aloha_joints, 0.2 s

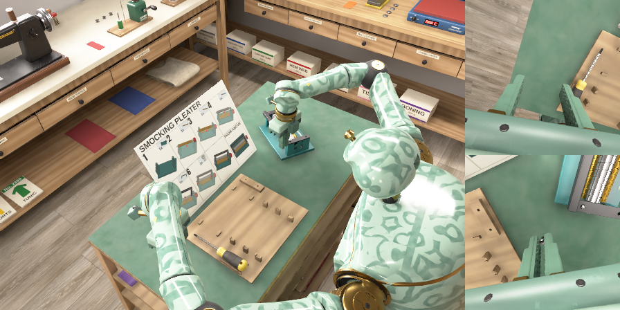R joints 128 56 -109 110 -109 106 -147, 476 -277 132, 0 1 -100, -26 -97 -1, 8. L joints 124 45 -99 90 146 -119 85, 542 260 184, 0 0 -100, 0 -100 0, 52. Torso joints 248. Base. Camera 107 659 1097, 37 -60 -71, -87 -49 -4
[2.162, 0.780, -1.735, 1.567, 2.546, -2.072, 1.482, 0.47, 2.228, 0.984, -1.898, 1.925, -1.905, 1.853, -2.569, 0.07, 0.248, 0.000, 0.000, 0.000]

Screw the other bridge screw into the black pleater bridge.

[2.162, 0.780, -1.735, 1.567, 2.546, -2.072, 1.482, 0.47, 2.282, 1.128, -1.953, 1.944, -1.960, 1.917, -2.638, 0.00, 0.248, 0.000, 0.000, 0.000]
